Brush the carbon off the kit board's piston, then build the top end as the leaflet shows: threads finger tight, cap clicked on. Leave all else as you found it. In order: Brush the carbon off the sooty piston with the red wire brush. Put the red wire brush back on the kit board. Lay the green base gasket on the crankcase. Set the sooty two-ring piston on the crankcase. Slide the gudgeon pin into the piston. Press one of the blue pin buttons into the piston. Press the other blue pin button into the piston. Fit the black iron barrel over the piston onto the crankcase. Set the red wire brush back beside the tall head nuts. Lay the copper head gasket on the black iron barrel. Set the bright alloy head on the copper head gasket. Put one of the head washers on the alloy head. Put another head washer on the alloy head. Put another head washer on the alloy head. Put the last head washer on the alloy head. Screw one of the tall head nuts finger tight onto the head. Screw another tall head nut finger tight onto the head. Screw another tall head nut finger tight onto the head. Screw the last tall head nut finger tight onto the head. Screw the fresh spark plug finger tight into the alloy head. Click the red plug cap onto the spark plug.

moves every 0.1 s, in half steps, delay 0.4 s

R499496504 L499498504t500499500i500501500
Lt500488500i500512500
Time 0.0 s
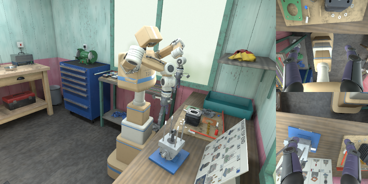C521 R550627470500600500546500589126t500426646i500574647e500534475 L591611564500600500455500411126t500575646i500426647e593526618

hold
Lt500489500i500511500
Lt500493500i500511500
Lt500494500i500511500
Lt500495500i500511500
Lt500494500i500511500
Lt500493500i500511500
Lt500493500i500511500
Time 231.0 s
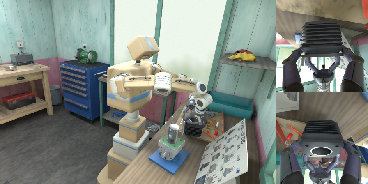C521 R602638471508591541402500519098t500442646i500556647e538563449 L605639486485563424598500481097t500557647i500443647e607600593

R493452502e504464512 L497452503e498460495
R496442501e504456512 L497442503e498452495
R496444501e504458512 L497446503e498452495
R496448501e504460512 L497448503e498454495
R495452502e505464510 L497452503e497458497
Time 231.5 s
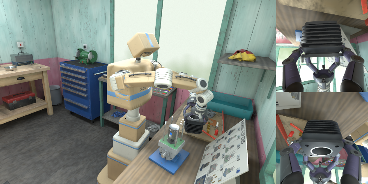C521 R602632471508591541402500519098t500442646i500556647e537557450 L605632486485563423598500481097t500557647i500443647e606595593

R495452502e505464510 L497452503e499458497
R495456502e505466510 L497456503e499460497
R496456501e505468510 L497458503e499460497
R494460500e507472509 L497462503e498464495
R494458500e507468509 L497458503e498462495
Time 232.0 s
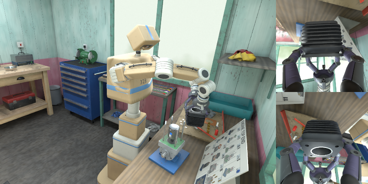C521 R602619471508591541402500519098t500442647i500557647e537545451 L605619486485563423598500481097t500557647i500443647e606583593

R496452501e505462510 L497452503e499456496
R495454502e505464510 L497456503e499458496
R495454502e505466510 L497454503e499460496
R495460502e507470509 L497460503e499464496
R496458501e507468509 L497460503e499462496
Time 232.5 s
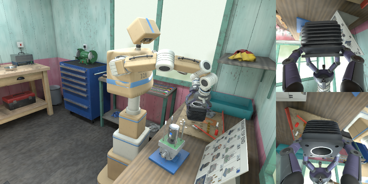C521 R602608471508591541402500519098t500442647i500557647e537534451 L605609486485563423598500481097t500557647i500443647e605573593

R496456501e507466509 L497456503e499460496
R493452502e505464510 L497454503e499458496
R493452502e506464508 L497454503e499458496
R495452502e507464511 L497454503e499458496
R495454502e507466511 L497454503e499460496
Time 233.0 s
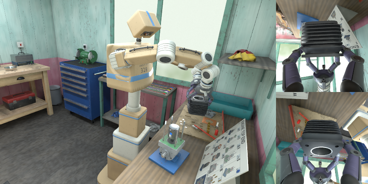C521 R603599471508591541402500519098t500442647i500557647e537524451 L606600486485563423598500481097t500557647i500443647e605563593

R493458502e507470509 L497458503e499464496
R494464500e507472509 L497464503e498466495
R496474501e508478507 L497474503e497472497
R495482502 L497484503e498484495
R493490502 Le498498495
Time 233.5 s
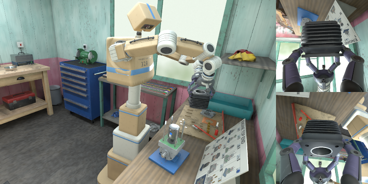C521 R602587471508591541402500519098t500442647i500557647e537513451 L606588486485563424598500481097t500557647i500443647e605552593

hold
hold
hold
hold
L497492503 B500496499
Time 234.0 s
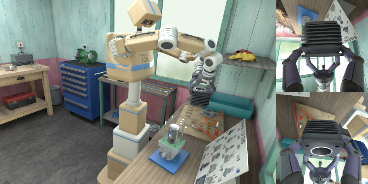C521 R602584471508591541402500519098t500442647i500557647e537507451 L606584486485563424598500481097t500557647i500443647e604547593

B500487498
B499475496
L492494493500500500500 B499463493
B499453491
L491494495 B499446489
B498439488
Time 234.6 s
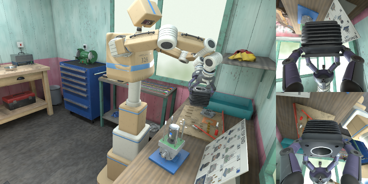C521 R602583470508591541402500520098t500442647i500556647e535507448 L605584485485562423598500480097t500557647i500443647e603547590

B498438488
B498437488
B498441489
B498445490
B499455491
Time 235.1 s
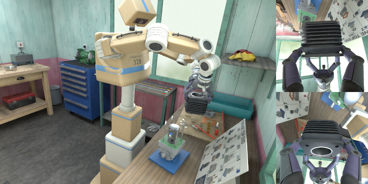C521 R586584442510591541403500523098t500442647i500557647e519507424 L589584457482562424597500477097t500557647i500443647e592548563

B500466493
B500477496
B499490498
hold
hold
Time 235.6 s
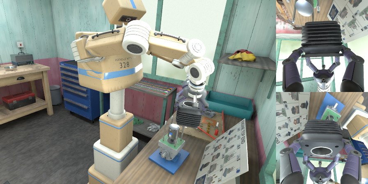C521 R566584411512591541404500527098t500442647i500557647e500507397 L570584426479563425596500473097t500557647i500443647e578548533

hold
hold
R492494499 L496494501
R492492506500502500500 L495494507500502500500
R489492513500506500500 L495494513500506500500
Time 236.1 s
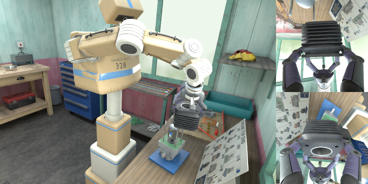C521 R563583407512591540404500528098t500442647i500557647e496507392 L567584422478562425596500472097t500557647i500443647e575548528

R488492517500510500500 L497494516500508500500
R486494521500512500500 L495494520500510500500
R484494522501514498500 L495494521500514500500
R482494528501516498500 L494494523500516500500
R479494529500518500500 L493494525500518500500
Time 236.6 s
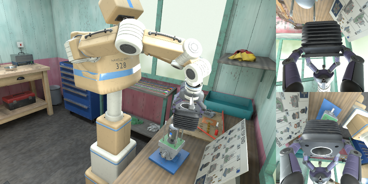C521 R562584407512591540405500530098t500442646i500556647e495507390 L567584422476562425595500470097t500557647i500443647e576547528

R478494533502520501500 L494494528502520501500
R480492533503520499500 L494494528503518499500
R479492535501520498500 L494494528501518498500
R480492533500518500500 L494494528500518500500
R481494529502516501500 L493494525502518501500
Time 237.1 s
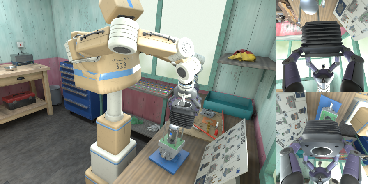C521 R559584413518591538410500543098t500442646i500556647e490507384 L566584427466562429590500457097t500557647i500443647e577546530

R484494526502514501500 L495494520502514501500
R486494521500512500500 L497494516500510500500
R488492517501508498500 L495494513500508500500
R490492511501504498500 L497494509
R493494508500502500500 L498494506500502500500
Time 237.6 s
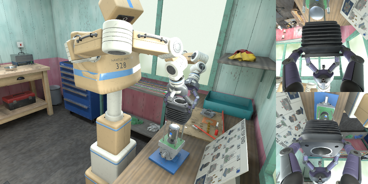C521 R555584422525590535419500559098t500442646i500556647e486508379 L564584434454563437581500441097t500557647i500443647e578542529

hold
R495492502500500500500 L499494504
R495492502
hold
hold
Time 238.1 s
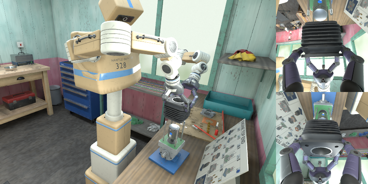C521 R554584425528590533424500565098t500442646i500556647e485509378 L564584437450563441576500435097t500557647i500443647e578540529

R495494502 L499496502
R497496503 L499498504
R497502503 L501502504
R496506505 L500506506
R496508505500498500500 L500510506
R496512505 L500514506
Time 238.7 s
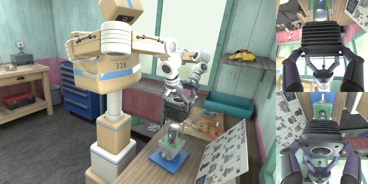C521 R553584425528590533424500565098t500442646i500556647e485509378 L563584437449563441576500435097t500557647i500443647e578540529

R497512503 L499512504
R495508502 L499508504
R495502502 L499504502
R496498501 L499500502
R496496501
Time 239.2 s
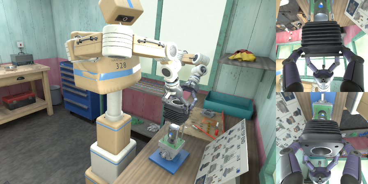C521 R554588426528590533424500565098t500442646i500556647e486511378 L564588438449563441576500435097t500557647i500443647e578542530

hold
R495494502
hold
L497496503
R495496502
R495498502 L499498502
R496500501 L499502502503498499500
R496504501 L499506502
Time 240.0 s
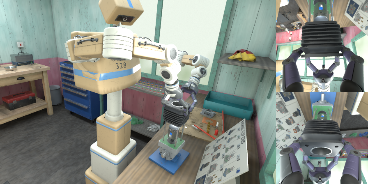C521 R554590426528590533424500565098t500442646i500556647e486512378 L564590438449563441576500435097t500557647i500443647e578543530

R495508502 L499508504500498500500
R495508502 L499510504
R495508502 L499510504
R495506502 L499508502
R496502501 L499504502
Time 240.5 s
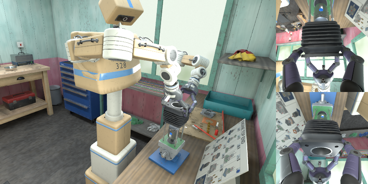C521 R554591426528590533424500565098t500442646i500556647e487513378 L564592438450564442576500435097t500557647i500443647e577543529

R496498501
R495496502
hold
hold
R495496502 L497498503
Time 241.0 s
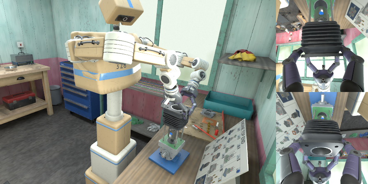C521 R554595426528590533424500565098t500442646i500556647e487515378 L564595438450563441576500435097t500557647i500443647e577545529

R496502501 L497504501
R496508501 L499510502
R495512502 L499512502
R495514502 L497514503
R495512502 L497514503t500477499i500542496
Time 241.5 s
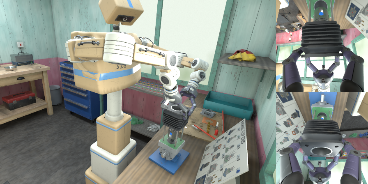C521 R554596426528590533424500565098t500442646i500556647e487516378 L564596438450563441576500435097t500557647i500443647e577545529

R495506502 L499508502
R496502501 L499504502
R496504501 L497504501
R495508502 L497508503
R495512502 L499512504
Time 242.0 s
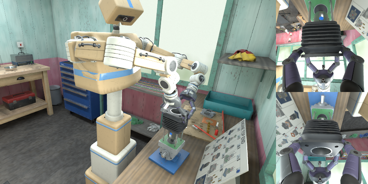C521 R554601426528590533424500565098t500442646i500556647e488519378 L564601438450563441576500435097t500557646i500443647e576547529

R495518502 L499518502
R496524501 L497524501
R496528501 L497528501
R495530502 L499530502
R495532502 L497534503
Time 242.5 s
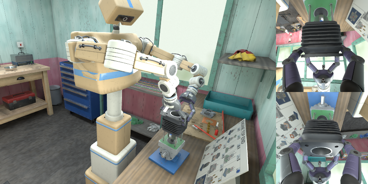C521 R554604426528590533424500565098t500442646i500556647e488521379 L564605438450563441576500435097t500557646i500443647e575549528

R495532502 L497532503
R495530502 L499530504
R495526502 L497526503
R494522500 L497520501
R495514502 L499514502
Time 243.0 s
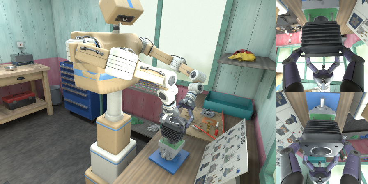C521 R554614426528590533424499565098t500442646i500556647e489527379 L564615438450563441576501435097t500557646i500443647e573552526

R495510502 L499510502
R495504502 L497504503
R495500502 L497500503
hold
hold
